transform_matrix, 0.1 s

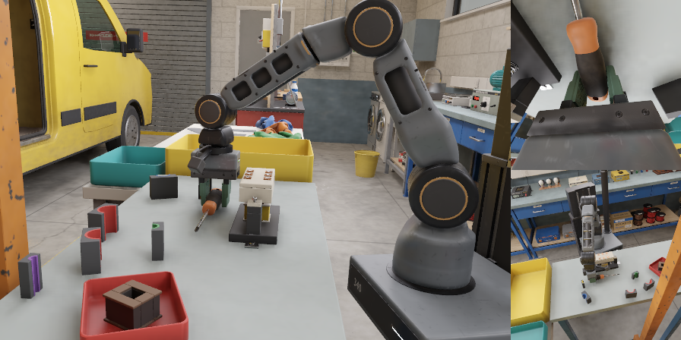R 451 -202 20, -1 0 -100, 96 -28 -1, 33. Base. Camera 535 723 298, -17 -96 -22, -98 17 4
matrix: 0.276 0.961 -0.005 0.451 0.961 -0.276 0.001 -0.202 0.000 -0.006 -1.000 0.020; gripper: 0.033
base: 0.000 0.000 0.000

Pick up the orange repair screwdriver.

matrix: 0.276 0.961 -0.010 0.451 0.961 -0.276 -0.023 -0.201 -0.025 -0.003 -1.000 0.053; gripper: 0.000
